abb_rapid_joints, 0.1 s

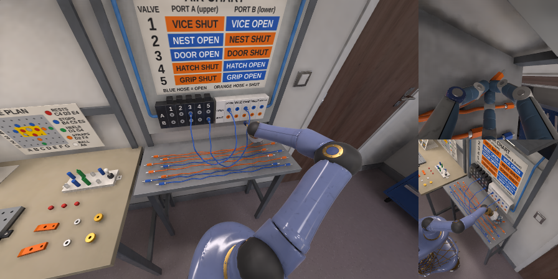R joints -114 -54 -112 100 -105 53 146, 638 -282 41, 53 -45 -72, -28 -89 35, 1, tips 0 -7 147, 7 6 147, -7 7 148. Torso joints 425. Base. Head -10 41. Camera 23 136 617, 74 -13 -66, -18 -98 0
MoveAbsJ [-114.2,-54.3,-111.8,99.8,-104.6,52.5,145.7], vmax, fine, tool0;
g_MoveTo 1.0;
Set_thumb [0.0,-6.6,147.5];
Set_index [7.0,5.6,146.9];
Set_middle [-7.1,7.0,148.4];
Set_torso [424.5];
Set_base [0.0,0.0,0.0];
Set_head [-10.1,41.1];

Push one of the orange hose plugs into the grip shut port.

MoveAbsJ [-113.9,-54.3,-111.8,99.8,-104.6,52.3,145.5], vmax, fine, tool0;
g_MoveTo 0.7;
Set_thumb [0.0,6.2,140.6];
Set_index [7.0,4.5,146.7];
Set_middle [9.5,-5.5,137.4];
Set_base [0.1,0.0,0.0];
